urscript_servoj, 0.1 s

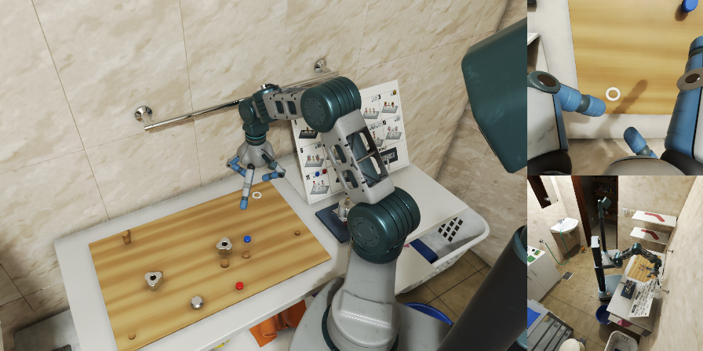R joints 79 -55 37 89 0 54 -36, 494 -339 71, -1 0 -100, 98 22 -1, 40, tips 0 -29 128, 125 0 138, 0 30 128, -125 0 138. Torso joints 594. Base. Camera 55 463 916, 34 -66 -67, -88 -47 2
servoj([1.3770, -0.9635, 0.6529, 1.5486, -0.0002, 0.9470, -0.6370])
rq_move(192)
set_thumb([0.000, -0.029, 0.128])
set_index([0.125, 0.000, 0.138])
set_middle([0.000, 0.030, 0.128])
set_ring([-0.125, 0.000, 0.138])
set_torso([0.594])
set_base([0.000, 0.000, 0.0000])

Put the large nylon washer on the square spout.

servoj([1.3814, -0.9621, 0.6951, 1.5672, 0.0059, 0.8779, -0.6430])
set_index([0.124, 0.000, 0.137])
set_ring([-0.124, 0.000, 0.137])
set_base([0.000, 0.000, 0.0002])
